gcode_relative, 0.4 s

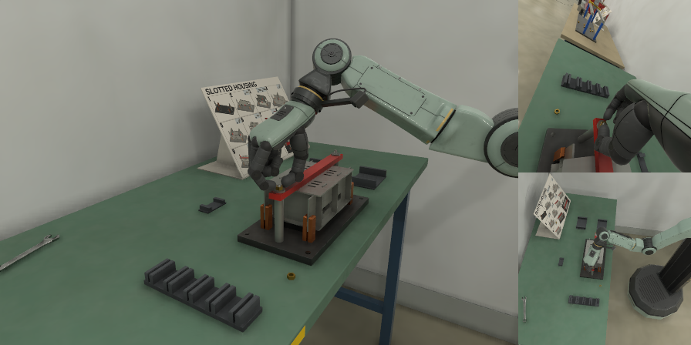R 706 -130 127, 3 2 -100, 83 56 4, 3, tips 22 40 128, 24 73 131, 8 53 90, -13 49 80. Base. Camera 677 523 390, 9 -94 -33, -100 -9 -2

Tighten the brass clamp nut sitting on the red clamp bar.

G91 G1 X-0.5 Y-1.3 Z-0.6 A0.1 B0.2 C-19.3 S6.4
M100 (thumb) 0.1 -2.7 0.1
M100 (index) 0.0 1.7 -0.1
